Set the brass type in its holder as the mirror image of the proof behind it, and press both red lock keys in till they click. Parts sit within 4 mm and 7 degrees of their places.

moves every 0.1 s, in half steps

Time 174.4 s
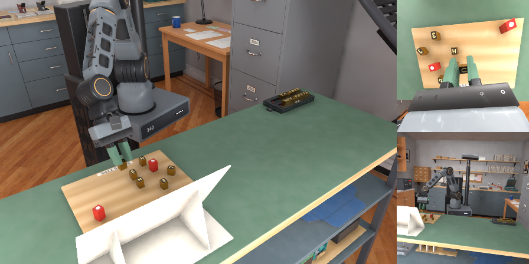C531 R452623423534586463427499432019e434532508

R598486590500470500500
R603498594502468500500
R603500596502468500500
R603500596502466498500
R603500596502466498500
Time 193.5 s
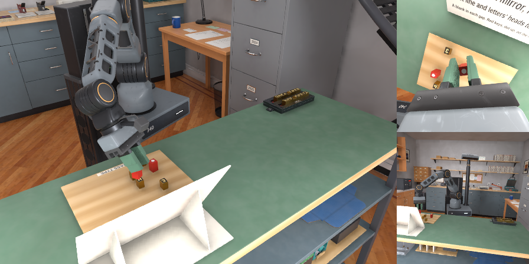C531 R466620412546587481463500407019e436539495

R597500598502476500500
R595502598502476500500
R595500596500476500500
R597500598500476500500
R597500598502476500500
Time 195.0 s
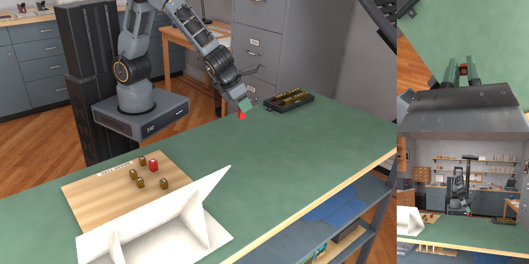C531 R541620493547587513527500404019e458529525

R595500596500476498500
R597500598500476498500
R595500598500478500500
R595500598502478500500
R595500598502476498500
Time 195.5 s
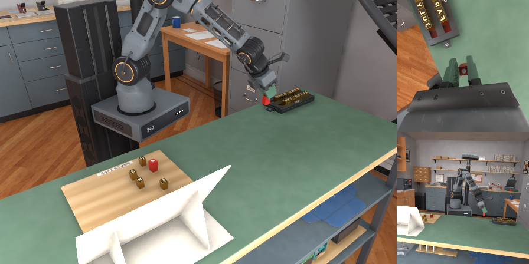C531 R563620517544587522545500410019e472534529

R595506596502476498500
R588514589500478498500
R566528567500484500500
R541536544502490500500
R520526520502496498500
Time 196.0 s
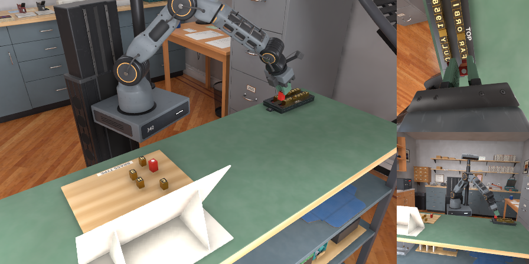C531 R582626538540587530559501420019e487544534

hold
hold
R500500500
R502502500
R500512500
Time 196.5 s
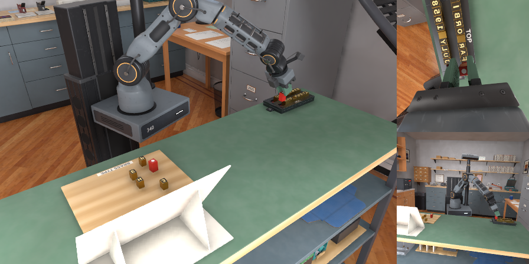C531 R583627538540586530559500419019e488545534

R500524500
R500528500
R500522500
R500520498
R500520500
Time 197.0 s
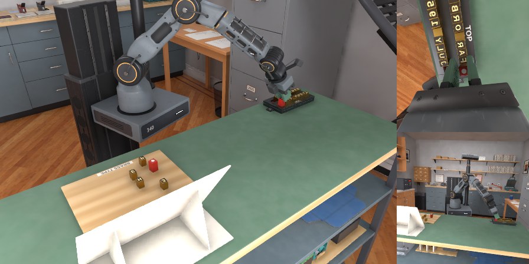C531 R583633538540587530559500420019e490547534

R500512500
hold
R500508500
hold
hold
R500512500
R500516500
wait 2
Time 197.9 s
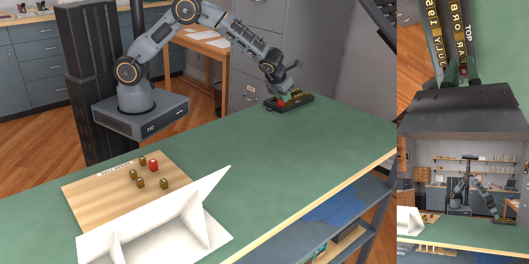C531 R583634538541586530559500419019e491548534

R500504500
R500492500
R500490500
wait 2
R500494500
R500500500500500500510
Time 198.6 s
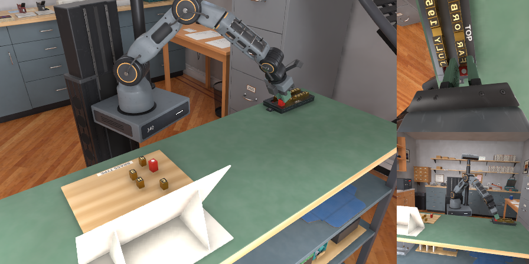C531 R583634538540586530559500419019e490548534

R500500500500500500506
hold
hold
hold
hold
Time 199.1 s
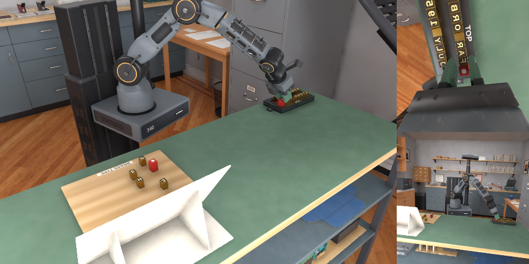C531 R583634538541586530559500419025e491548534

R500498498
R498474496
R489450489
R454450463
R421466434500498500500
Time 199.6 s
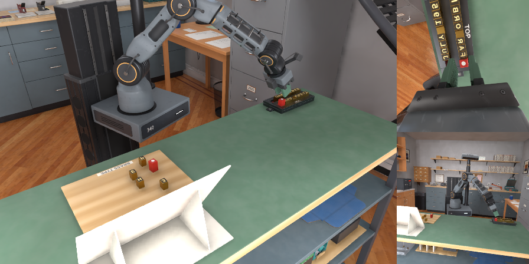C531 R579626535541586530559500419025e485543533

R401484418500496502500
R396496415500496502500
R396500413500496500500
R394500413500496500500
R394502413500496502500
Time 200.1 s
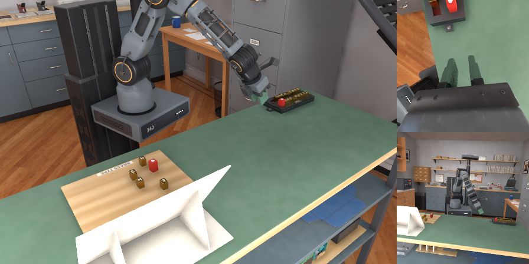C531 R555623514540586531562500421025e468533526

R394502413500496502500
R394502413
R394502413500496502500
R396502413
R396502413498496502500
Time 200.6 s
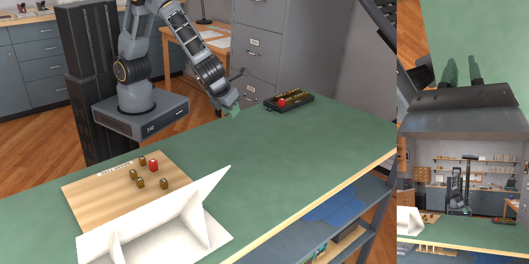C531 R524623487539586532564500423025e457530520

R394502413
R394502413500496500500
R396502413500496500500
R396502411500496502500
R396502413500496502500
